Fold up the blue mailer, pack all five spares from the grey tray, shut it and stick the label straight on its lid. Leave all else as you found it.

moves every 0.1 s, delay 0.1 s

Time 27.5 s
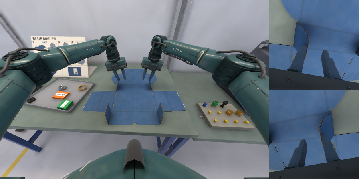C541 R518582370477597501597523501034e575535310 L482583369523597501597477501034e424533309 E500541

R490523500500500508500 L511522500500500492500
R494521499500500505500 L506521500500500495500
R496520500500500503500 L503520500500500497500
R498516500 L501516500
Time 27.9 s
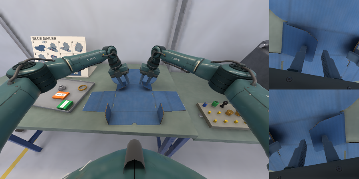C541 R514593370467594500594533501035e577542310 L486593369533595500595467501035e423540309 E500541

R500511500 L500511500
R501506500
hold
hold
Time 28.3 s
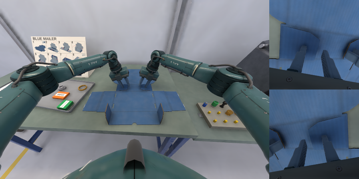C541 R513597370466594500594534501034e577545310 L486597369534594501594466501034e423543309 E500541

R501492497499500498503 L499492498500500502503
R502479493499500496509 L498479493500500503509
R507467482500500495500e515476496 L494466482500500505500e488474496
R514464470501500493506 L488464470499500507506
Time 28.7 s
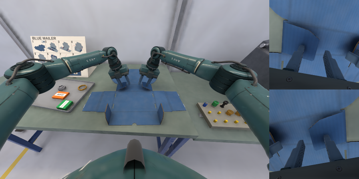C541 R514591367470595500595530501043e577542309 L486591366531595501595469501043e421540309 E500541

R525474460500500493500 L477475459499500507500
R535488455499500493505 L465488454500500507504
R548498463499500493500 L452498463500500506500
R558502476500500494503 L443502475499500506504
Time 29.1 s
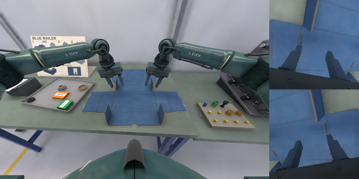C541 R526581350480598500598520501054e593533304 L474582349520598501598480501053e407530302 E500541

R562504485499500494500 L438504484498500506500
R563506489499500494503 L437506488499500506500
R559512491499500495500e529502473 L441514490499500506500e471505473
R549520492499500495500 L451521492499500505500e479505478
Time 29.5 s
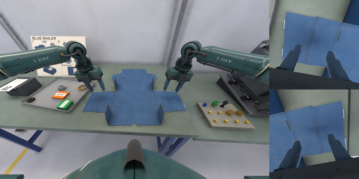C541 R553584344488599501599512500060e611533291 L447584342512599501599488501057e390531290 E500541

R529526496500500496500 L471525496500501504500
R512527499 L488526498500501503503
R503517500 L497518500
R501506500499500499500
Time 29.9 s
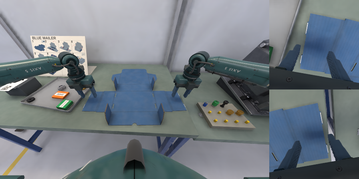C541 R564594342492600500600508500060e617536285 L436594340507600500600493500060e384534283 E500541

hold
hold
hold
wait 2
R499508500 L501508499
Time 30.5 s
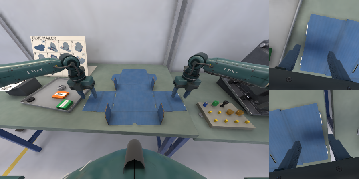C541 R564594342493600500600507500060e617537285 L436595341507600500600493500060e384534283 E500541

R498515499 L501515498500499500500
R499516499500499500500 L501516498
R499512499 L500512499
R500507500 L500507499
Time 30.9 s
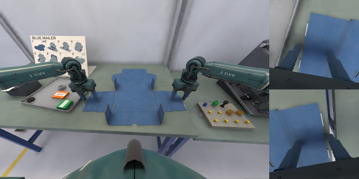C541 R564599342493600500600507501060e616539285 L436600340507600500600493501060e384536284 E500541

hold
hold
R494504500 L506504500
R489503500 L510503500
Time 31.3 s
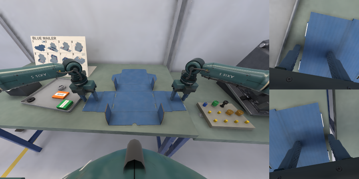C541 R564600343494600500600506501060e616539286 L436600340506600501600494501060e384537284 E500541

R488502500 L512502500
R491501499 L509501500
R494499499 L507498500
R494495499 L507495500
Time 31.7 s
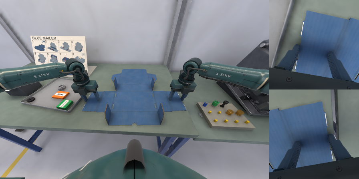C541 R562600342495600500600505501062e615539287 L438600340504600500600496502063e385536285 E500541

R493489500500500503500 L508488500500501496500
R491484500500500504500 L509483499
R488480500 L512481500500500496500
R485479500500499503494 L515480500500500497494
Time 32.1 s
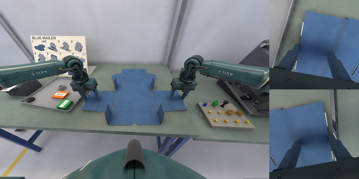C541 R561596342494600500600506500063e615538287 L438596340506600500600494502063e385535285 E500541

R482482500e494489505 L519481500500501497500
R477484500500499503488e492490507 L523484500500501497488e507492507
R475490500500499501500 L524489500500501498500e511489510
R474498500500499500484 L526497500500501500484e514493513
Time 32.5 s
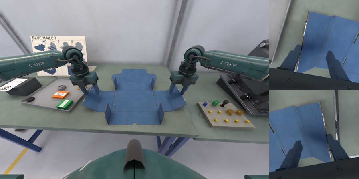C541 R557586343494600500600506500051e613533289 L443586341505600500600495502051e387531287 E500541

R478506500500499498500 L522506501499501502500
R481514500499499496480 L519514501499501503480
R490523500499499496500 L510523501499500504500
R499532500498499496481 L501532501499500505481
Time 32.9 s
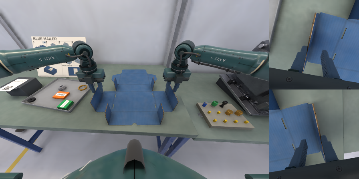C541 R549583343501600502600499500027e606530296 L451583341499600501600501501027e394528294 E500541

R507538500497499495500 L493538500498500506500
R512543500497500493488 L488543500497500506489
R508527501500500495500 L496514503500500504500
R506522499499500495500 L497506500500500506500
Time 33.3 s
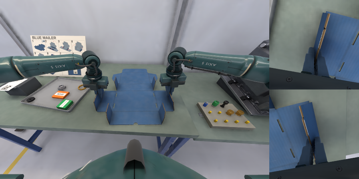C541 R549589342510599501599490501005e604531297 L450593340491600500600509501003e396530295 E500541

R501523499498500494500 L498507502500500508500
R501523498499500492500 L499506501500500510500
R500522499499501489500 L500506502500500514500
R499521499499501485500 L500505501500500518500
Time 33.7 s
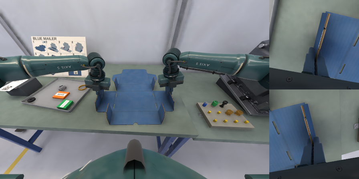C541 R550589343521598502598479501002e600530300 L451594341481598500598519501002e400530299 E500541

R500521499499500483500 L500505501500500520500
R500519499499500483500e471497513 L500505501500500520500
R502518499499501484500e470493511 L500504501500500520500
R503515499499501486500e474492507 L500502501500500517500e530492510
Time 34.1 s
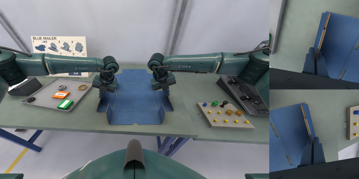C541 R547591343546589502589454501002e586528306 L453594340457590500590543501002e413528305 E500541

R505509499e485490502 L499496501500500510500e519485504
R506501499499501500500 L498489501500500503500e504485498
R505493499499501504500 L499483501500500498500e494487495
R502485499499501505500 L500480501500500496500
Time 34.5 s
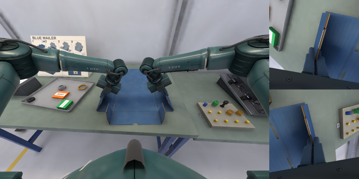C541 R546591342555583502583445501002e579522307 L454592340445584500584555501002e421523307 E500541

R497480500499501505500 L503478500500499495500
R493480500500500505500 L507479500500499494500
R489482500500500506500 L511482501501500494500
R487484500500500506500 L513484500500500495500
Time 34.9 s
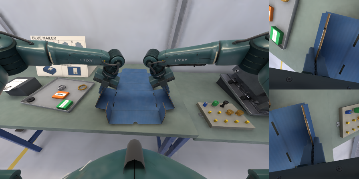C541 R545583342549587501587451501002e582519305 L455584340452588499588548501002e417519304 E500541

R487486500500500505500 L514486500500500495500
R487490500500500505500 L513489500500500495500
R490494500 L509493500500500496500
R494499500499500503500
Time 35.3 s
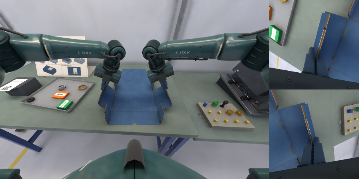C541 R541577342543590501590457501002e582517305 L459578340457590500590543501002e418517304 E500541

hold
hold
R499502500499500504510 L500502500500500497510
R501503500499500507517 L498502500500500494516
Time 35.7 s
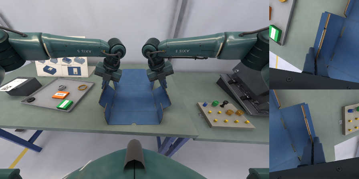C541 R540576342542591501591458501002e581516305 L460577340458591500591542501003e418517304 E500541

R505502499499501510500 L494501500500499491500
R509498499500500513514 L492498500500499488511
R515486498500500520500 L487487499500499481500
R517476493501500526504 L484477497501496475504
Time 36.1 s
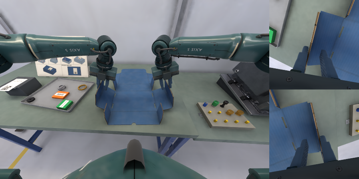C541 R543576342525597501597475501028e590518302 L457576340474597499597526502027e411518301 E500541

R505481475506499519500e544500469 L493479489503487477500
R491492458511499508500e529494474 L505486482503478483500
R482499450512499501500 L514494478502472488500
R479503450512500498504 L518498477502470492500e490496489
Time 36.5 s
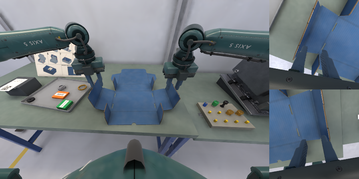C541 R543569329503599512600497502032e608518289 L456568335504600502596495526031e394520290 E500541

R478507453512500497500 L519500478502470493500e494494492
R479510459511500498500 L518500479501472494500e496494494
R484516478506500499500 L514500484501478495500
R489521496502500499500 L510501489500484496500
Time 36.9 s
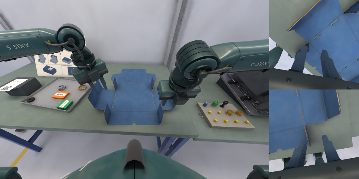C541 R534573310506595529600493501036e607513289 L464568325512599509576485563031e391518287 E500541

R494515502 L505501494500492498500
L501500498500498499500
hold
L500500500500500500500
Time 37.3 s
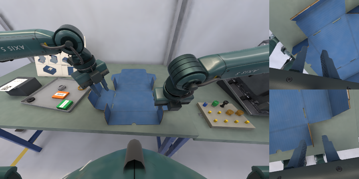C541 R532578310507595530600493501036e603514293 L466568323514598511568483571031e390517286 E500541

hold
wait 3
R499515506500499500493 L503501498499497499500
R498530511500499500484 L505502496498494498500
R497537512 L508503494497491498500
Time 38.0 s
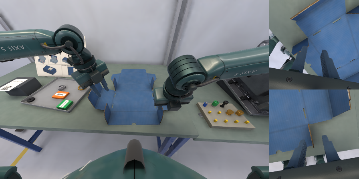C541 R532580311507595530600493501034e603516293 L466568322514598511567483572031e390517286 E500541

R497535511500500500483 L510504492497488497500
R497523507 L512504490497485495500
R497510503500500501489 L513505489496483495503
R498504500 L514505488495482495500
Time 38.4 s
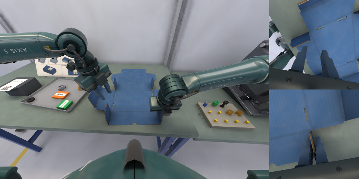C541 R531594315507595529600492502007e600524298 L470570319517598509552483584031e391517287 E500541

R499502500 L515505488495482494500
R499502501497500500500 L515505488495482494500e502497501
R499502502493500500500 L515505488495482494500e505496502
R500501503484500500500 L517506487495482494500
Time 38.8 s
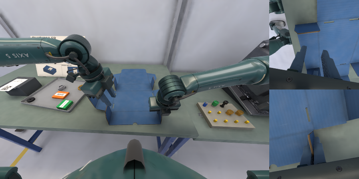C541 R530594316506596528600493502002e600524298 L477572314523597507525487596034e392517288 E500541

R500499505476500499500 L519508487496483493500
R500499506470500499500 L523512489498488491500
R500499507467500500500 L526515491502494490500
R500500508466501500500e477513515 L525515495504498493500
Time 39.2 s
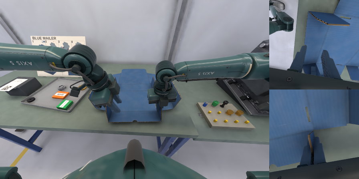C541 R530592318508600496600493504002e597526300 L486576308532594509500491600034e395517290 E500541

R499501509466501500500 L522512500505500495500
R499502508470500500500 L518508503504501497500
R499502506475500500500 L513506503503501498500
R499502503486500500500 L507503502
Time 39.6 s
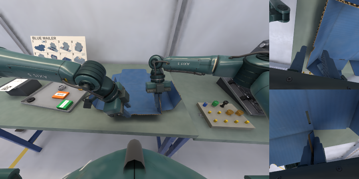C541 R530592322508586449600495507002e586533307 L495581307539591515498485599034e400519295 E500541

R500502500495500500500 Le502497500
hold
hold
L504507505505500500497
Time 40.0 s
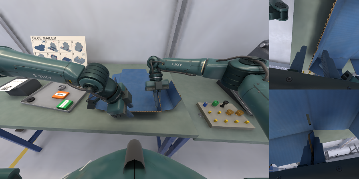C541 R530592323508579440600496508002e582536308 L497582308540590516498483599034e401519296 E500541

L507514511510501500489
L510522516514501500500
L512525518517500500495
L512523515516500500500
